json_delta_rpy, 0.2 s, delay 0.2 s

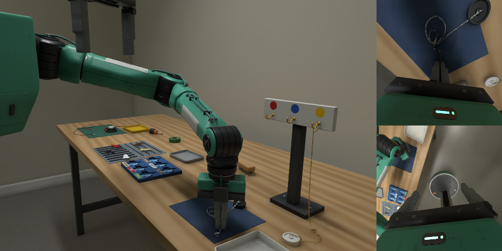R 502 7 429, 0 0 -100, 0 -100 0, 110. L 653 213 16, 0 0 -100, 97 23 0, 2. Camera 826 -408 400, -38 90 -21, 92 39 0

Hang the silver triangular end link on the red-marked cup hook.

{"right": {"position": {"x": -0.3, "y": 0.3, "z": 0.1}}, "left": {"position": {"x": 1.2, "y": 9.7, "z": 35.7}, "rotation": {"roll": 5.1, "pitch": -4.0, "yaw": 1.0}, "grip": 0.04}}
